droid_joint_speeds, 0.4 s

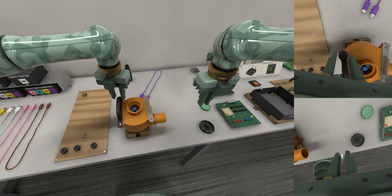R joints 121 49 -104 119 134 -104 91, 441 -210 981, 0 -2 -100, 17 -99 2, 14. L joints 109 32 -94 103 130 -107 94, 488 117 959, 0 0 -100, -20 -98 0, 30. Torso joints 258. Base. Head 0 48. Camera 179 0 1291, 67 0 -74, 0 -100 0

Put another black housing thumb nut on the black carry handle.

[0.00, 0.00, 0.00, 0.00, 0.00, 0.00, 0.00, 0.87, 0.42, 0.05, 0.00, 0.20, 0.47, -0.13, 0.22, 0.72, 0.000, 0.000, 0.000, 0.000, 0.00, 0.00]
